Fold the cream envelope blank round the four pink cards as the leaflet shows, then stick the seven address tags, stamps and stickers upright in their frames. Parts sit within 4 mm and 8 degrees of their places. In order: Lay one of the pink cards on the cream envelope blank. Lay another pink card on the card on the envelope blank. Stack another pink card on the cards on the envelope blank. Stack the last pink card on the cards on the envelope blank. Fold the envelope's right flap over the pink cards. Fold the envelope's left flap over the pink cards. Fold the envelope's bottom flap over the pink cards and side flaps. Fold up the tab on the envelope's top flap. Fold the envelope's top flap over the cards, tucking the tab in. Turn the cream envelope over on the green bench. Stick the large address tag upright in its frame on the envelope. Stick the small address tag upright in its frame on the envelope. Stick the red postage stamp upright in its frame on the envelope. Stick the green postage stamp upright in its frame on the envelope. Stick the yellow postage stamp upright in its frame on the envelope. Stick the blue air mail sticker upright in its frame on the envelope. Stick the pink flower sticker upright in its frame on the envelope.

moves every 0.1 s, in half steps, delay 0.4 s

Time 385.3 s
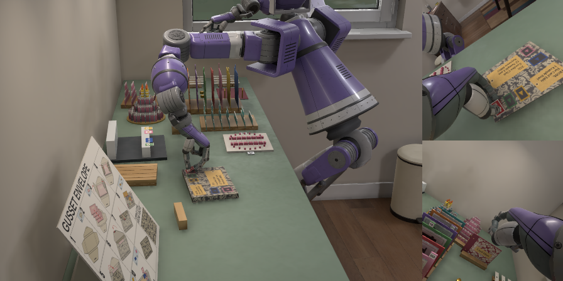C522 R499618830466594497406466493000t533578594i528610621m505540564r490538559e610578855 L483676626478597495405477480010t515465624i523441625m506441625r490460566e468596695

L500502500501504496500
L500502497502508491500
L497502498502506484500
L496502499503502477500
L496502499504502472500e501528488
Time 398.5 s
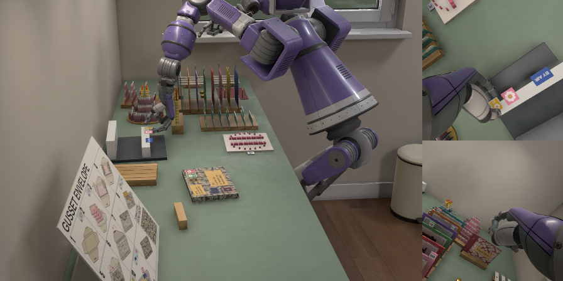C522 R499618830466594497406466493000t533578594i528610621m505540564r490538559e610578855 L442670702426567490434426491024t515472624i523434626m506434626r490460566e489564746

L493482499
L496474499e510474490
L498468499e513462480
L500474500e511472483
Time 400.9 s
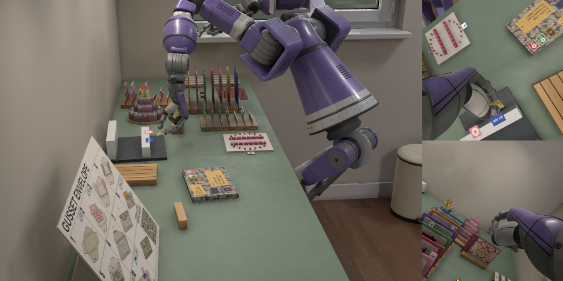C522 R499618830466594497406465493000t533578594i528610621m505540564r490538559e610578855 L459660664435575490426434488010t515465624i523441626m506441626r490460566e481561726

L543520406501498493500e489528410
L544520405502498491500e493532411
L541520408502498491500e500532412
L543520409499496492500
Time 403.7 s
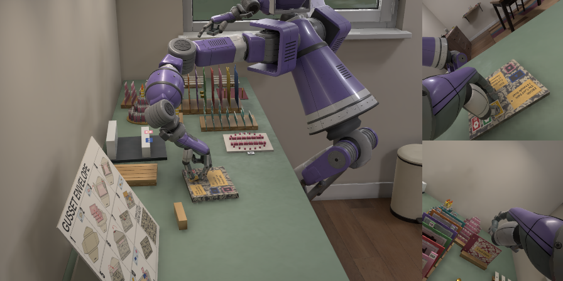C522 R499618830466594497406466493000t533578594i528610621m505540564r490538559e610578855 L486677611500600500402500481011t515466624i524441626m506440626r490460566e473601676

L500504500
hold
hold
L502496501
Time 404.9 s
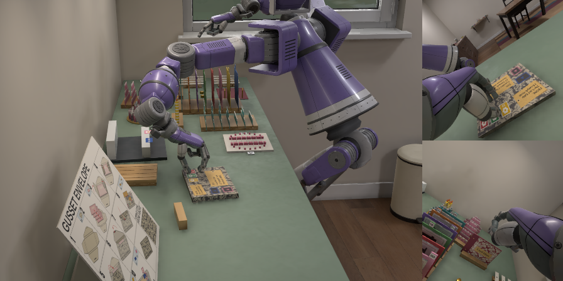C522 R499618830466594498406466493000t533578594i528610621m505540564r490538559e610578855 L484672614508600501402508481022t515471625i523435626m506435626r490460566e473604677

L451486591493502538500e507446595
L450492593495502539500e517440589
L449494595495504539500e523444584
L449498592496504538500
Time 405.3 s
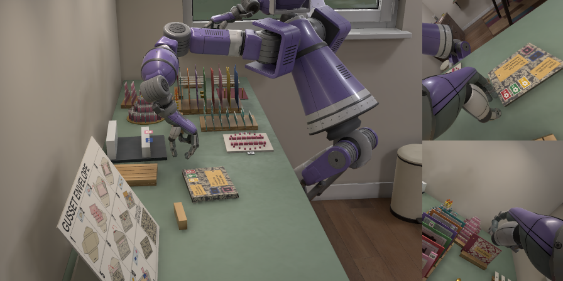C522 R499618830466594497406466493000t533578594i528610621m505540564r490538559e610578855 L473667633480598497403480483023t515472625i524435626m506434626r490460566e468591698

L449500592496502538500
L451502589496502538500
L456504582496502535500e533470561
L468504561496502525500
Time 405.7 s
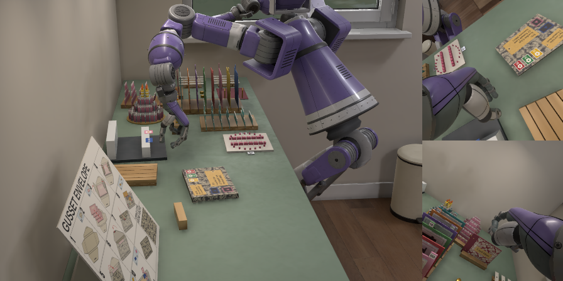C522 R499618830466594498406466493000t533578594i528610621m505540564r490538559e610578855 L461665652454588493413453487023t515472625i524435626m506434626r490460566e471580718

L479502537498502516500
L489500517
L497500508500500503500
hold
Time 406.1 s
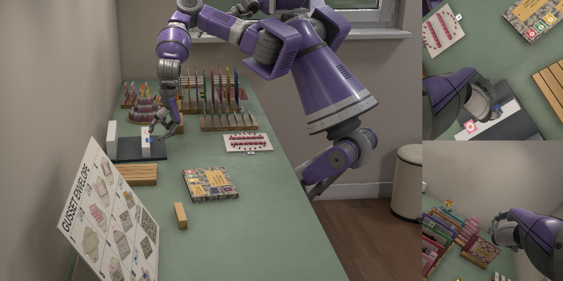C522 R499618830466594497406466493000t533578594i528610621m505540564r490538559e610578855 L451665668434575491426434490023t515472625i524435626m506434626r490460566e478573734

hold
L501514498500500503500
L501526498
L501530498499500504500
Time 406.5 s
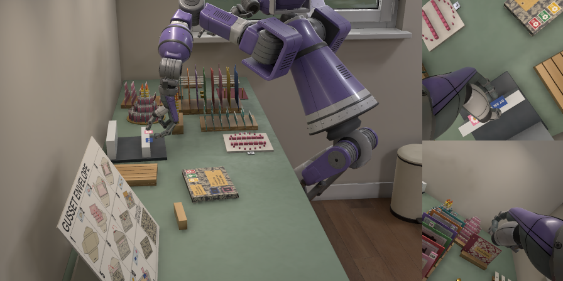C522 R499618830466594497406466493000t533578594i528610621m505540564r490538559e610578855 L448664674429569490431428491023t515472625i524435626m506434626r490460566e480572738

L500528500499500504500
L493518499
L486506499
L488496499
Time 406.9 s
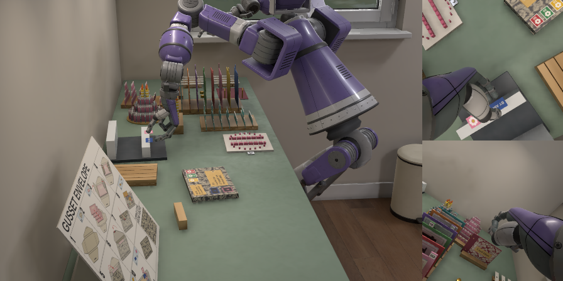C522 R499618830466594497406466493000t533578594i528610621m505540564r490538559e610578855 L448668673428568490432427491023t515472625i524435626m506434626r490460566e479573737

L496492499
L497492500
L497492500
L497492500
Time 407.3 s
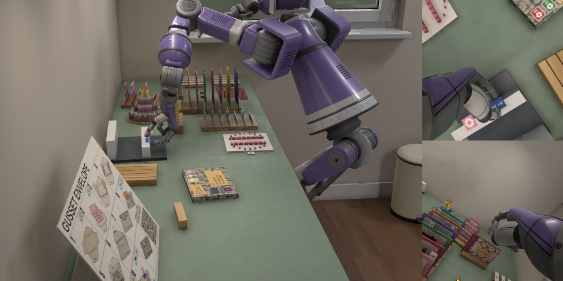C522 R499618830466594497406466493000t533578594i528610621m505540564r490538559e610578855 L447671673426567490434426491023t515472625i524435626m506434626r490460566e478576736

L497490500
L496488499
L494486498
L496476499
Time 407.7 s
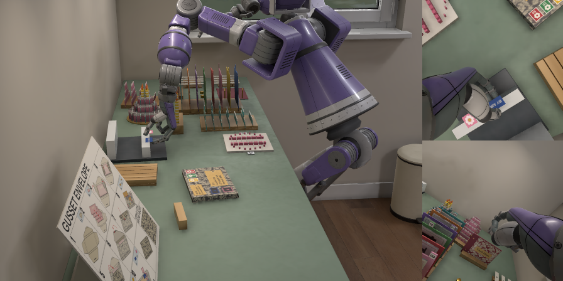C522 R499618830466594497406466493000t533578594i528610621m505540564r490538559e610578855 L446669673426567490434426491023t515472625i524434626m506434626r490460566e478575736

L500468500
L500474500
L500490500e504488498
hold
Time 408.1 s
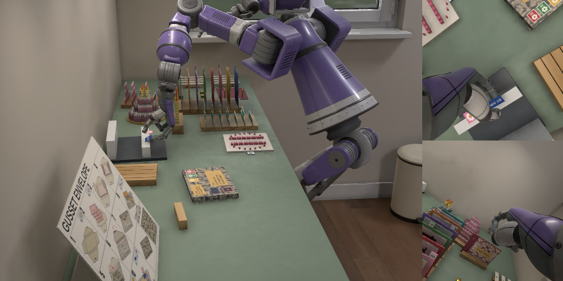C522 R499618830466594497406466493000t533578594i528610621m505540564r490538559e610578855 L445666673427567490433426491023t515472625i524434626m506434626r490460566e479574737

hold
hold
L500492500
L502486497t500496500i500504500m500504500
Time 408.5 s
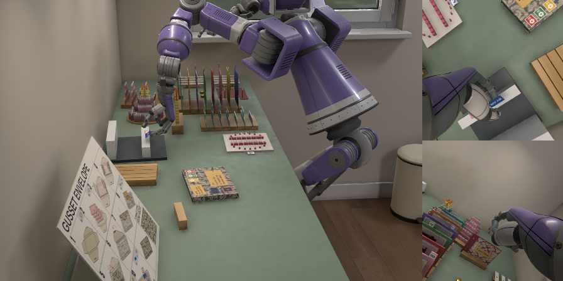C522 R499618830466594497406466493000t533578594i528610621m505540564r490538559e610578855 L445662673426567490434426491023t515472625i524434626m506434626r490460566e480571737

L514488483t500494500i500506500m500506500
L527496463500500497500i500506500m500506500
L542500436502498494500t500499499i500502499m500502499
L554500418502498491500t500495499i500504499m500503499r500500499e474500429
L562500411502498491500t500498500i500501500r501500500e476498420
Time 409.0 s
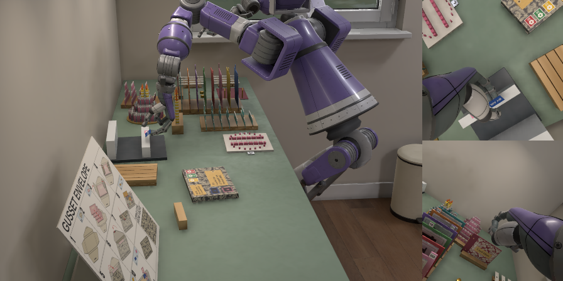C522 R499618830466594497406466493000t533578594i528610621m505540564r490538559e610578855 L445661673426567490434426491022t515472625i524435626m506434626r490460566e481570737

L564500408502498491500t500498500i500501500e477504419
L563500410502496491500t500495498i499503499m500504499r500500498e481508417
L562502411499496492500t499500500i501500500m500500501r500500501e486512418
L563506410499498492500t500501501i500499501m500499501r500500501
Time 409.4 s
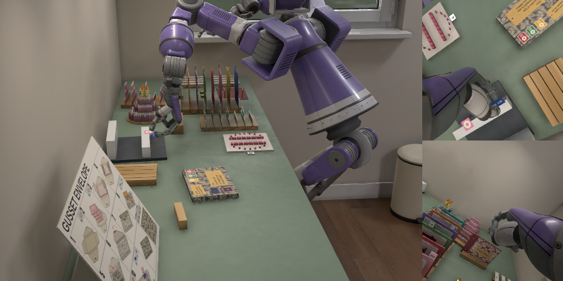C522 R499618830466594497406465493000t533578594i528610621m505540564r490538559e610578855 L453660661429570490431428490012t515467624i524441625m506440625r490460566e477569728

L561508408500498490500
L563512407502498491500
L562516411501498493500
L560520413501496493500e510530409
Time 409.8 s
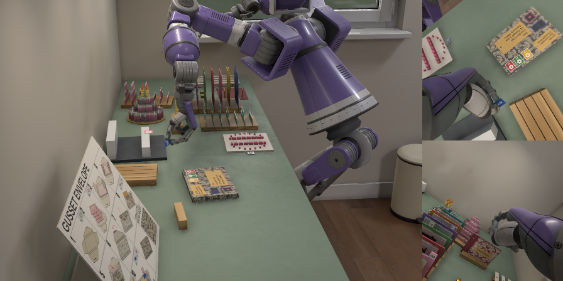C522 R499618830466594497406465493000t533578594i528610621m505540564r490538559e610578855 L467661642434574489427433488004t515462623i523443625m506444625r490460565e473571710

L562522411500496490500e517532407
L562524411502498491500
L559524414501498493500
L554524421499498492500
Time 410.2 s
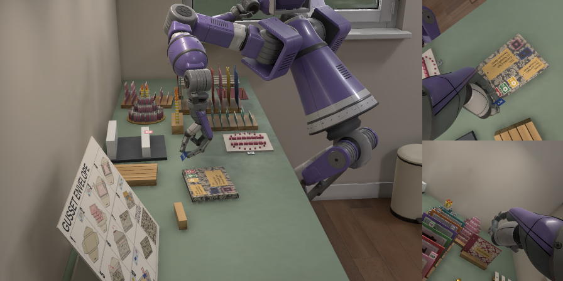C522 R499618830466594497406465493000t533578594i528610621m505540564r490538559e610578855 L480663623438578490423438486009t515465625i523441626m506442626r490460566e472577691

L549524427500498490500
L530524452501498486500
L512524479502498481500
L501520496504500475500
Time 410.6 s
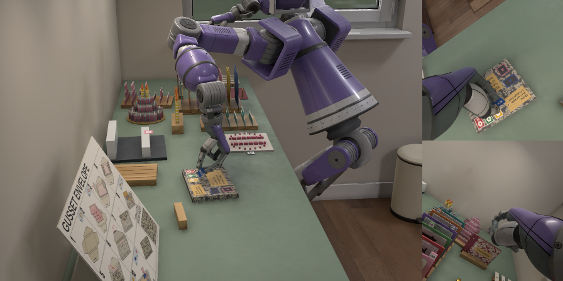C522 R499618830466594497406465493000t533578594i528610621m505540564r490538559e610578855 L493668604444582490420443484009t515465625i523441626m506442626r490460566e477584671

L502512501505500471500
L499508502506500467500
L499506502506500469500
L498506499506500477500
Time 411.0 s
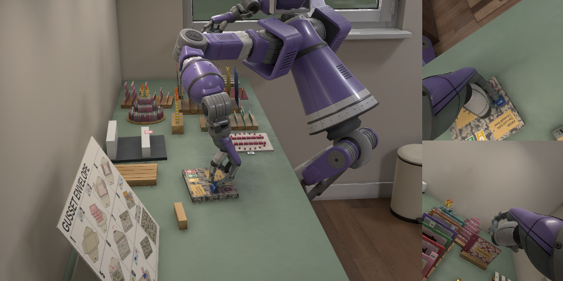C522 R499618830466594497406465493000t533578594i528610621m505540564r490538559e610578855 L501674594453587490414452482009t515465625i523441626m506442626r490460566e481591662

L500504500502500484500
hold
hold
hold
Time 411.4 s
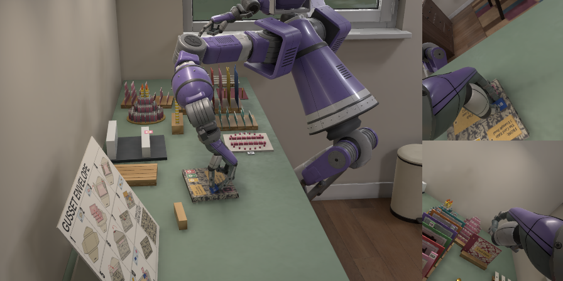C522 R499618830466594497406466493000t533578594i528610621m505540564r490538559e610578855 L501676594473596495406472481009t515465625i523441626m506442626r490460566e481595662

L498500499502502494500
L497500498503504487500
L497502498505504481500
L496502499504502478500
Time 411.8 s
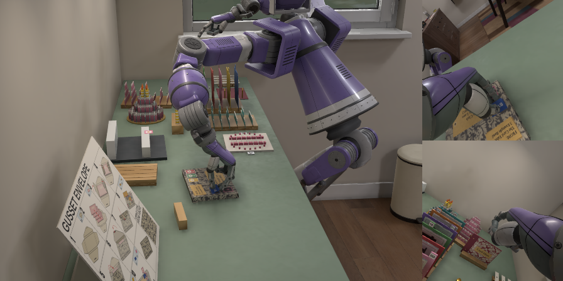C522 R499618830466594497406466493000t533578594i528610621m505540564r490538559e610578855 L502677594480598496404479481009t515465625i523441626m506442626r490460566e481597662

L496502499504500475500
L496502499504500472500
L497502498504500475500
L497504498503500480500i500501499e511530486
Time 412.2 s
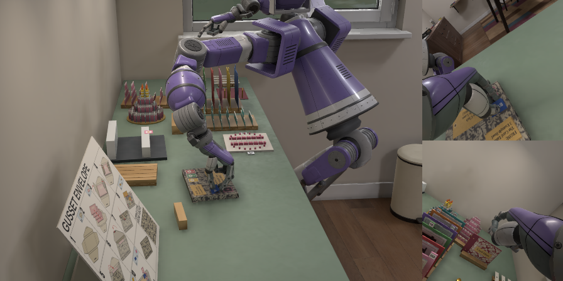C522 R499618830466594497406466493000t533578594i528610621m505540564r490538559e610578855 L502677594486599497403486482009t515465625i523441626m506442626r490460566e481598661

L498504499502500484500
L500504500503500490500
hold
Lt501499499
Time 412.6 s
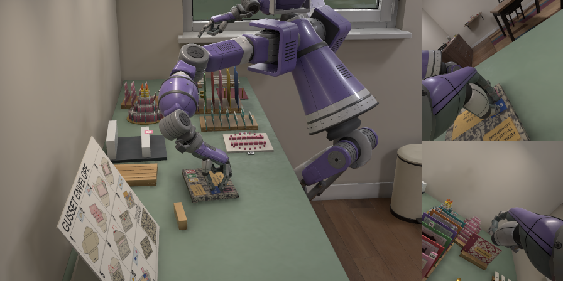C522 R499618830466594497406466493000t533578594i528610621m505540564r490538559e610578855 L501677594506600501402506482009t515465625i523441626m506442626r490460566e483603658

hold
hold
L502496501e496504505
L500486503t501503500i500496500m500497499e491508515
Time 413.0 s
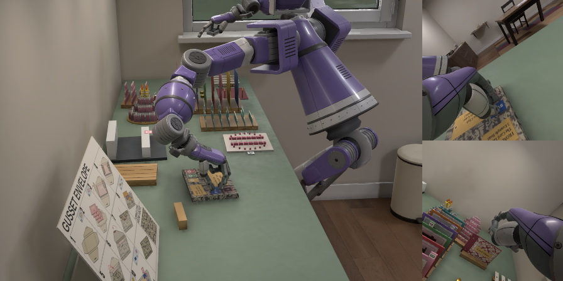C522 R499618831466594497406466493000t533578594i528610621m505540564r490538559e610578855 L501677594515599502403515483009t514465625i523442625m506442626r490460566e485606657

L493476515500500503500t501508500i500492500m500493499e479496530
L483470535498500509500t500507501m500493500
L469474562498500516500
L455478584496502522500
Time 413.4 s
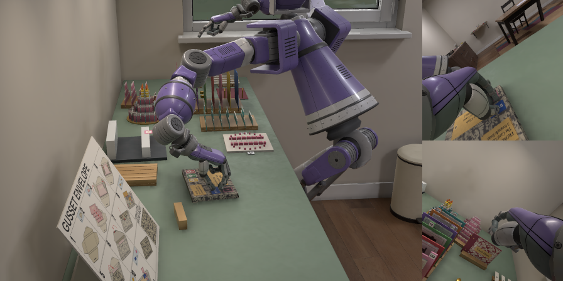C522 R499618830466594497406466493000t533578594i528610621m505540564r490538559e610578855 L501677594514599503403515483008t515465624i523442625m506442626r490460566e485606657

L449482597495502526500e451456609
L450484600495502526500e463450606
L451484599498500526500e476450603
L451484599498500526500e488452597
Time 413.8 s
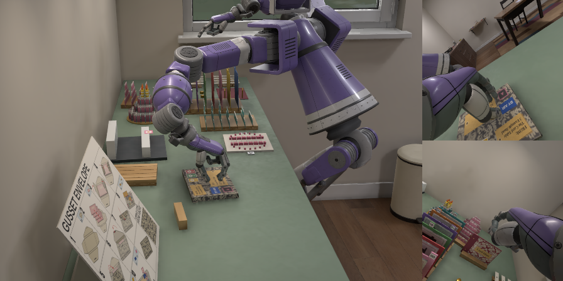C522 R499618830466594498406466493000t533578594i528610621m505540564r490538559e610577855 L498672600508600502402509482022t515472624i523435625m506435625r490460566e478604667

L450488600498500526500e494450602
L449490597496502525500e502456595
L449492597498502526500e510454594
L451492599498502526500e517458592
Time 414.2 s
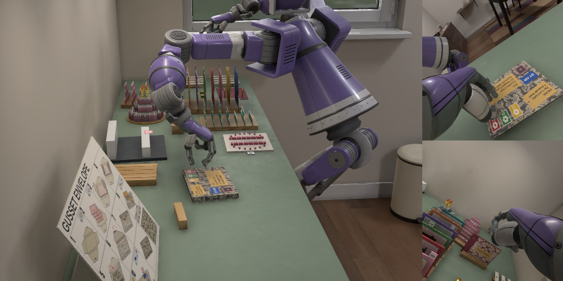C522 R499618830466594498406466493000t533578594i528610621m505540564r490538559e610578855 L486668621489599498402489484023t515472625i523434625m506434625r490460566e469594690

L450496600498500526500e523462591
L448500599498500526500e528466588
L449502597498502526500e533470584
L448502599498502526500e537478582
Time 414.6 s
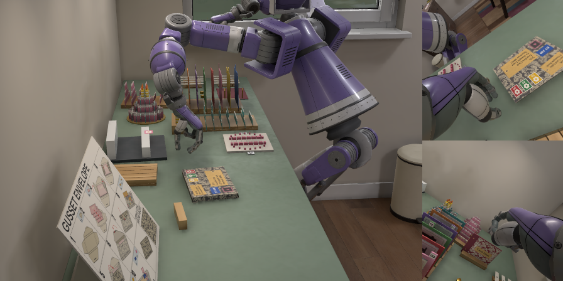C522 R499618830466594497406466493000t533578594i528610621m505540564r490538559e610578855 L475665642470595495406469486023t515472625i523434625m506434625r490460566e469584711

L450500600496502528500e544478583
L451502599498502526500
L451502596498500526500e547488570
L455504587497500523500e542472543
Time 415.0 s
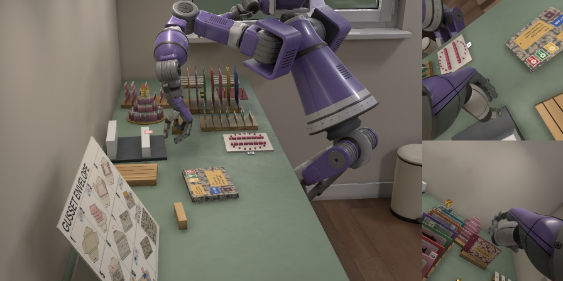C522 R499618830466594497406466493000t533578594i528610621m505540564r490538559e610578855 L463665662452587493414451487023t515472625i523434625m506434625r490460566e475577730

L464502569498502519500e534460519
L476500544500502513500e520464500
L490500520e508480496
Le501492496
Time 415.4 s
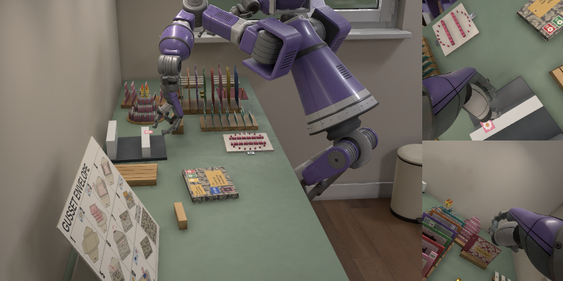C522 R499618830466594498406466493000t533578594i528610621m505540564r490538559e610578855 L452665683436576491424435489023t515472625i523434625m506434625r490460566e484574747

L500500500500500500500
hold
L500502500
L501514498499500502500e493498489
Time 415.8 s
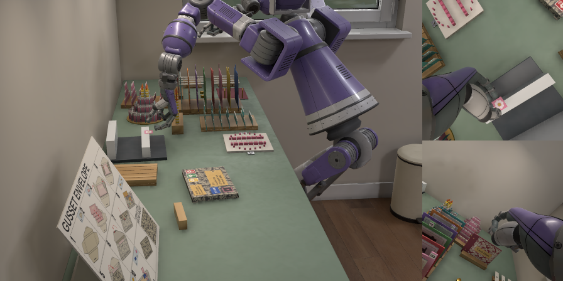C522 R499618830466594497406466493000t533578594i528610621m505540564r490538559e610578855 L446665693429569491431428491023t515472625i523434625m506434625r490460566e489567749

L502528497499500504500e487502485
L502532497499500504500
L500528500499500504500
L491516498
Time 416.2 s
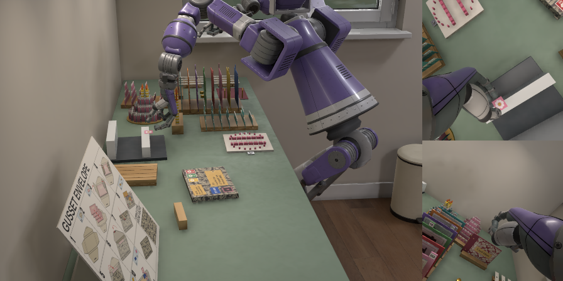C522 R499618830466594497406466493000t533578594i528610621m505540564r490538559e610578855 L446665693429569490431428491023t515472625i523434625m506434625r490460566e489567749

L484506498
L488498499
L496492499
L500490500
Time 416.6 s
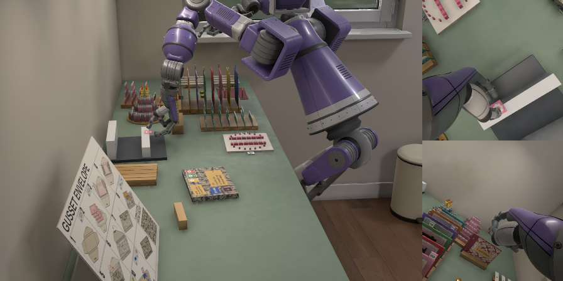C522 R499618830466594497406466493000t533578594i528610621m505540564r490538559e610578855 L446671693426567490434426491023t515472625i523434625m506434625r490460566e487569747

L500492500
L497490500
L496486499
L493484499
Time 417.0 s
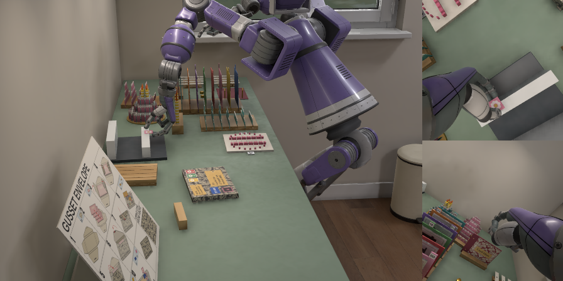C522 R499618830466594497406466493000t533578594i528610621m505540564r490538559e610578855 L444670692426567490434426491023t515472625i523434625m506434625r490460566e486570746

L493484499
L496474499e510480497
L498466499e513466490
L500476500e510472490
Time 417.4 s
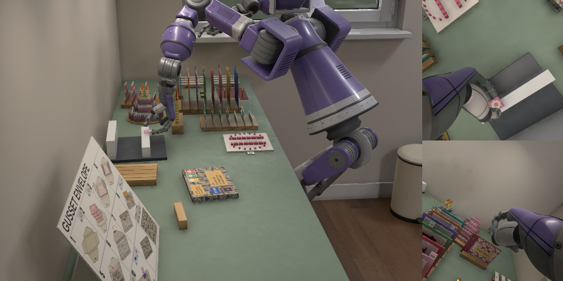C522 R499618830466594497406466493000t533578594i528610621m505540564r490538559e610578855 L443668692426567490434426491023t515472625i523434625m506434625r490460566e487568747

L500490500
hold
hold
L500492500
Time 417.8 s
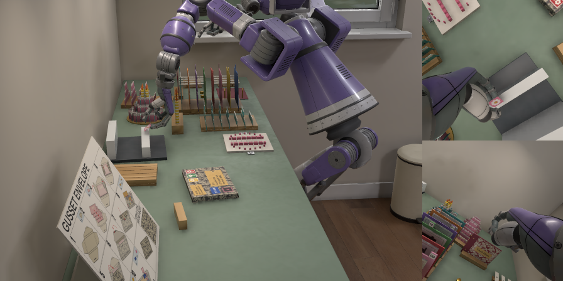C522 R499618830466594497406466493000t533578594i528610621m505540564r490538559e610578855 L442662692426567490434426491023t515472625i523434625m506434625r490460566e489564746

L502486497t500495500i500502501m500503500
L514488483501500498500t500494500i500504501m500505500
L525496464i500505500m500505500
L541500438501500496500t500496499i500503499m500502499
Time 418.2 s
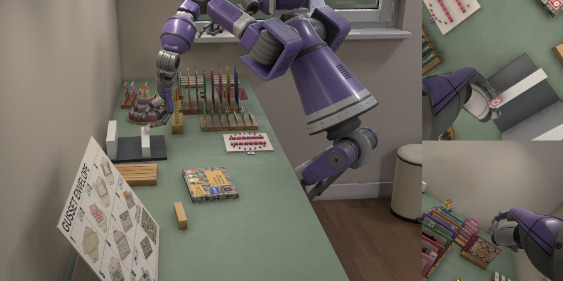C522 R499618830466594497406466493000t533578594i528610621m505540564r490538559e610578855 L442662692426567490434426491023t515472625i523434625m506434625r490460566e489562745

L553500419501498493500t500492498i500504499m500503499r500500498e474488442
L562500411501498493500t500498500i500502500m500501500r500500499e471490429
L563500410501498493500t500495498i500503499m500503499r500500499
L563500410501498493500t500504501i500500501m500501501r500500501e465522447
